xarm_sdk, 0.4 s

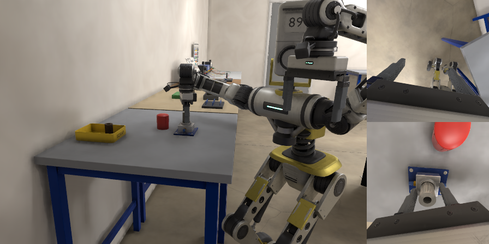R 319 -309 62, 0 0 -100, -46 -89 0, 55. L 401 323 229, 0 0 -100, 0 -100 0, 110. Base. Camera 970 675 365, -52 -81 -26, -84 54 0
right.set_servo_cartesian([319.2, -309.0, 62.4, -179.9, 0.0, -27.5])
right.set_gripper_position(429)
left.set_servo_cartesian([401.1, 322.6, 229.0, 179.9, 0.0, 0.0])
left.set_gripper_position(850)
base.move(0.0, 0.0, 0.0)

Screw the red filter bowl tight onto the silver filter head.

right.set_servo_cartesian([323.2, -315.9, 117.9, -179.9, 0.0, -24.7])
right.set_gripper_position(661)
left.set_servo_cartesian([401.0, 322.7, 229.0, 180.0, 0.0, 0.0])
base.move(0.0, 0.1, 0.0)
